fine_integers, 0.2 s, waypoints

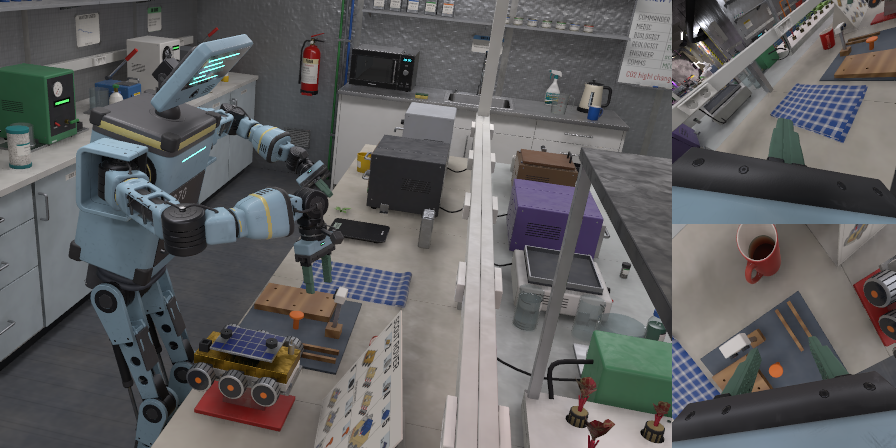R 566 -269 201, 20 -6 -98, -36 -93 -2, 67. L 447 386 211, 73 -61 -31, -63 -43 -64, 0. Base. Camera 843 -1728 953, -16 92 -37, 98 20 9
56609,-26868,20121,30537,-5643,3291,6726,44748,38606,21140,-19038,16573,-18214,0,0,0,0

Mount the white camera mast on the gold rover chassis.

58697,-23066,19828,30831,-3203,3779,7026,44724,38610,21120,-19037,16576,-18219,7,1,0,0
